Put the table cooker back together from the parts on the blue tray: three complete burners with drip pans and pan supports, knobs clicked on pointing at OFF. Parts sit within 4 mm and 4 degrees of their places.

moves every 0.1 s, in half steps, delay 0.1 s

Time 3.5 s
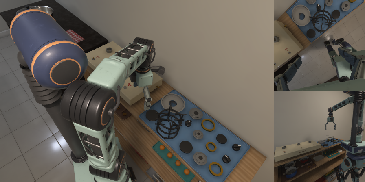C549 R510671391500600501534501406138e481581311

hold
B500501501
B499504504
B499509507
B498514511
B497518515
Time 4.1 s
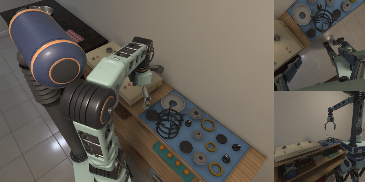C549 R508671394500600501535501406138e479581314

B496522518
B496525521
B496528523
B495531526
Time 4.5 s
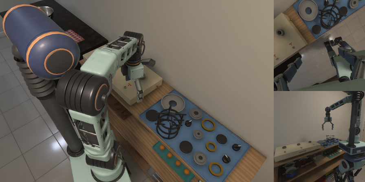C549 R498671404500600501540501409138e474581324

B494534527
B494536529
B494536530
B494536531
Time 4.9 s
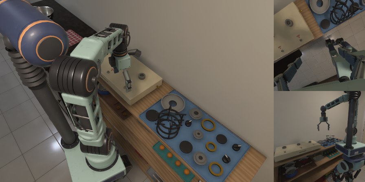C549 R482671420500600501548501412138e464581337

B494536530
B494536530
B494536530
B494534528
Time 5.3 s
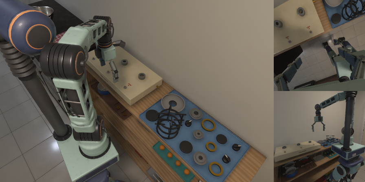C549 R463671434500600501556501417138e454581350

B495532526
B495530524
B496527522
B496523519
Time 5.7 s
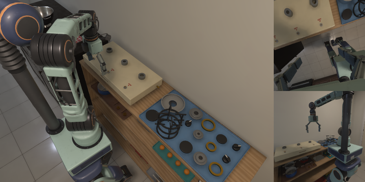C549 R447671445500600501562501422138e444581360

B497519516
B498515513
B499511509
B499506505
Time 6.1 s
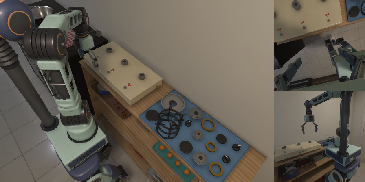C549 R437671450500600501566501425138e440581364

hold
hold
hold
hold
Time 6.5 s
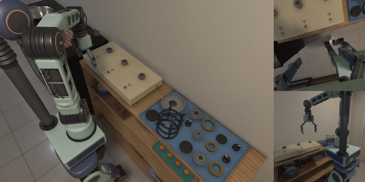C549 R436671451499600501566501425138e438581365

hold
hold
R520502491
R543504483502500499500
R569504474
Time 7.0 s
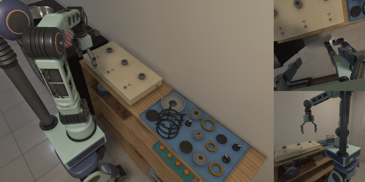C549 R438671450500600501566501425138e439581363

R584506467501500497500
R593508463502500495500
R595508462
R597506462503500497500
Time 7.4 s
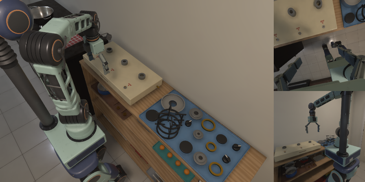C549 R457673443501600503566501425138e439581357

R598508463502500495500
R595508462502500495500
R596508464502500495500
R598506463
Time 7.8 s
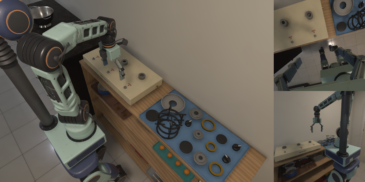C549 R479674435503600505567502425138e439581355

R598506463500500496500
R597508462502500495500
R598508463502500495500
R599508463502500495500
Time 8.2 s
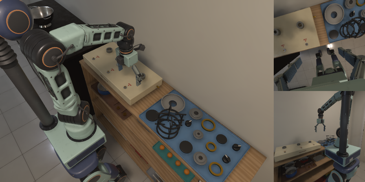C549 R500676426506600507567502426138e441581361

R596508466502500495500
R597508462502500495500
R597508462502500495500
R598508463502502495500
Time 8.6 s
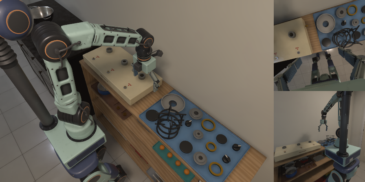C549 R522678418508599509567501426138e445581372

R598506463502502495500e535512574
R596506464502500495500
R590508467
R575508471500500496500
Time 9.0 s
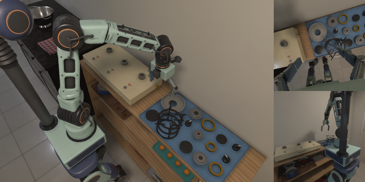C549 R543679411510599511567501426138e455585389

R556506479502500495500
R536502486
R520500491
hold
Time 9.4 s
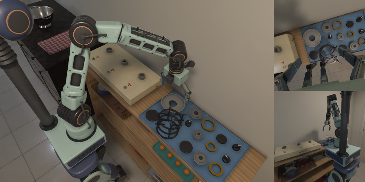C549 R554680406512599512567501426138e462588392

hold
hold
R515516509500500500460
R530534517498500501460
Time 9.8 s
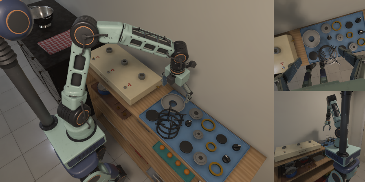C549 R555681406513598512567500426138e463588394

R542552525495500504460
R549560526494502507460
R548572525494502507460e568558555
R545582522494500507460
